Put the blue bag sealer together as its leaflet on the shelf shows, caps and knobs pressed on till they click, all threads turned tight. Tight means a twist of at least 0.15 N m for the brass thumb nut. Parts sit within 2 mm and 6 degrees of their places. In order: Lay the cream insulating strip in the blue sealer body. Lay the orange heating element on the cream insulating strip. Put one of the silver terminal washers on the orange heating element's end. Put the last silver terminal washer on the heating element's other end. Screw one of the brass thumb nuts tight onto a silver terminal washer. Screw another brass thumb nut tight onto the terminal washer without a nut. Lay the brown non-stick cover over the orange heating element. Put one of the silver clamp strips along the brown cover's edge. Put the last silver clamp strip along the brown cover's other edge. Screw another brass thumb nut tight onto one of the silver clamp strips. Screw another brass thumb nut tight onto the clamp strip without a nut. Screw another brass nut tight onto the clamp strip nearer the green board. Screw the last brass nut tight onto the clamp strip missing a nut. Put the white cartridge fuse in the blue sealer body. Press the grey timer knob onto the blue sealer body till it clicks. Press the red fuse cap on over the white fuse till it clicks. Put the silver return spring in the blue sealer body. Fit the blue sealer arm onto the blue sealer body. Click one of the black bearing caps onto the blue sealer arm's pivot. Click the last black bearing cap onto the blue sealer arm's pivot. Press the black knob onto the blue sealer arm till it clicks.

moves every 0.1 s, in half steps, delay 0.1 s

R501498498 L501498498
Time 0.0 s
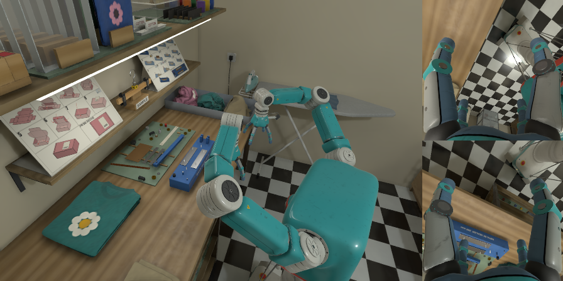C536 R566674504501600500443500418126t500427623i572500623m500572623r428500623e634629525 L523664430500600500558500582126t500573623i573500623m500427623r427500623e512623359

R501494498 L503494499
R503484499e498496504 L503484499e492502502
R503472499e500488504 L503474499e488496505
R503464499e500478504 L501464498e488486505
R504458497e498470504 L502456496e493478505
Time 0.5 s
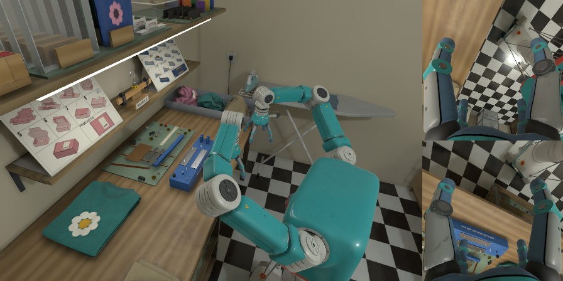C536 R566671504501600500443500418126t500427623i572500623m500572623r428500623e634627525 L524662430500600500558500581126t500573623i573500623m500427623r427500623e511623359

R502448496e497464501 L503448499e494472506
R501444498e496462498 L503444499e496468507
R500450500e498462499 L501450498e498468504
R500458500e500466500 L501458498e498470504
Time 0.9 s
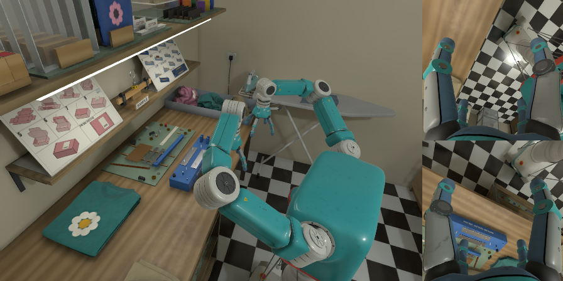C536 R566660504501600500443500418126t500427623i572500623m500572623r428500623e633620526 L524650430500600500558500581126t500573623i573500623m500427623r427500623e510617361

R501458498e500466500 L500458500e498470504
R503458499e502466501 L500460500e498468504
R503458499e500466500 L503458499e498468504
R501460498e500466500 L504460497e498468504
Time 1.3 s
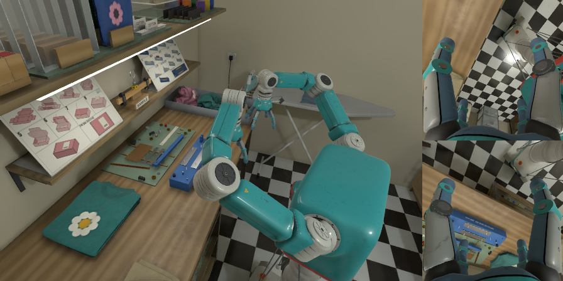C536 R566651504501600500443500418126t500427623i572500623m500572623r428500623e633612525 L523641430500600500558500582126t500573623i573500623m500427623r427500623e509610362

R501458498e499466502 L501458498e499468502
R501460498e499466502 L501458498501500503500e498468504
R503460499e499464502 L503460499e498468504
R501456498e500464500 L503456499500500500500e498466504
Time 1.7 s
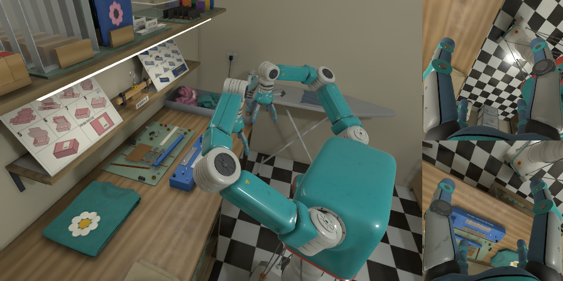C536 R566642504501600500443500418126t500427623i572500623m500572623r428500623e633604526 L523633430500600500558500582126t500573623i573500623m500427623r427500623e509602362

R501456498e499464502 L501456498e498468504
R503458499e499466502 L500458500e498468504
R502458501e499466502 L500460500e498468504
R501458498e499466502 L503458499e498470504
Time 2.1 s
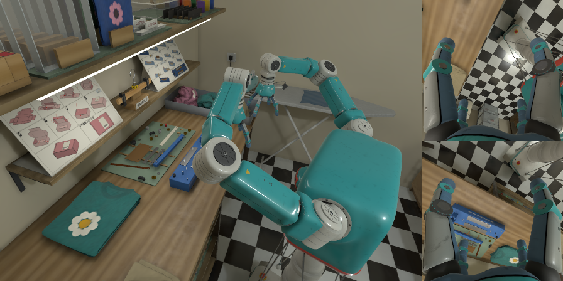C536 R566633504501600500443500418126t500427623i572500623m500572623r428500623e633596526 L523624430500600500558500582126t500573623i573500623m500427623r427500623e509595363

R501460498e499468502 L503460499e495472504
R503464499e498470504 L501464498e495474504
R503470499e499474506 L501470498e494476503
R501480498e499484506 L503480499e494486503
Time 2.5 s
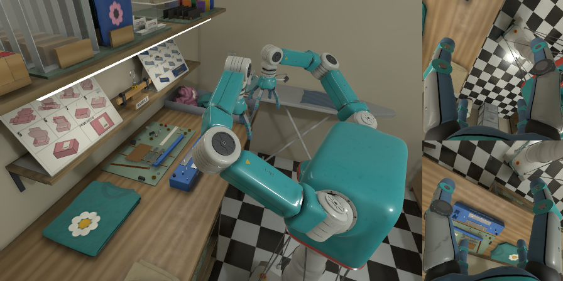C536 R566626504501600500443500418126t500427623i572500623m500572623r428500623e632589526 L523617430500600500558500581126t500573623i573500623m500427623r427500623e508589364

Le495498504
hold
L501496498
hold
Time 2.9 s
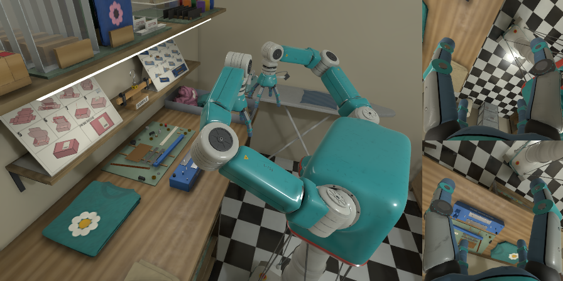C536 R566623504501600500443500418126t500427623i572500623m500572623r428500623e632587527 L523614430500600500558500582126t500573623i573500623m500427623r427500623e507587364

hold
hold
R503498499
R504504502497498501500
R505510503497496501500e504516509
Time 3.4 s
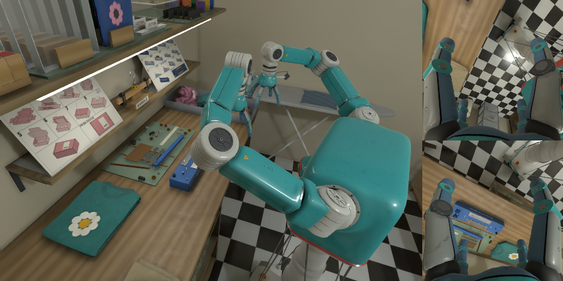C536 R566623504501600500443500418126t500427623i572500623m500572623r428500623e632587527 L523613430500600500558500582126t500573623i573500623m500427623r427500623e507587364

R506514506496494500500e505524512
R509520509495492502500e507528516
R510526510493490501500e513532518
R515530510492488502500e514538519
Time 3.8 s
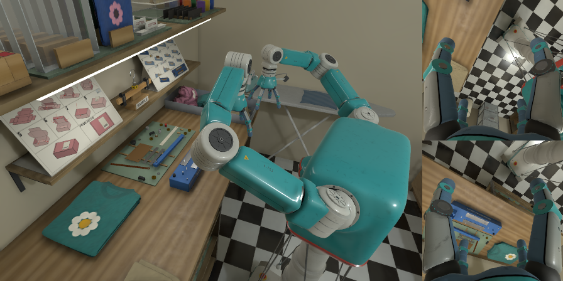C536 R567627506500600497446497416126t500427623i572500623m500572623r428500623e633591529 L523613430500600500558500582126t500573623i573500623m500427623r427500623e507587364

R517534514492488502500e521542521
R521538516491488504500e522548522
R523542517491486504500e527552522
R526546519491486504500e534556521
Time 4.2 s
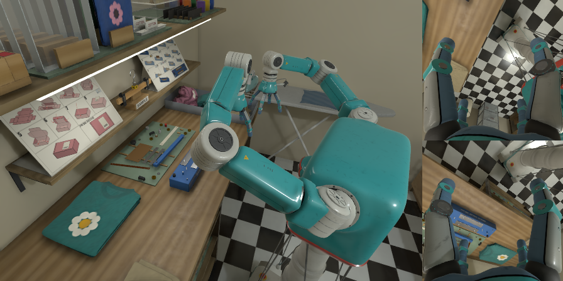C536 R570635509499599490455491411126t500427623i572500623m500572623r428500623e637601534 L523613430500600500558500582126t500573623i573500623m500427623r427500623e507587364

R530546521492486507500e542554519
R534546521492486507500e546554516
R539546521494486506500e548552513
R542548523496486507500e554550509
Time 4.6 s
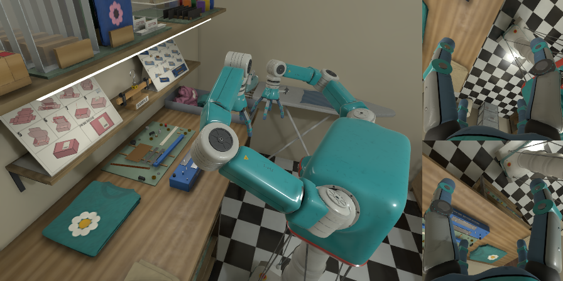C536 R576646513496598483465483408126t500427623i572500623m500572623r428500623e646613538 L523613430500600500558500582126t500573623i573500623m500427623r427500623e507587364

R546546523498486508500e561550506
R551544524499486506500e563546503
R554542523502488505500e563540498 Le500502500
R555540521503488506500e563534494 Le499500502
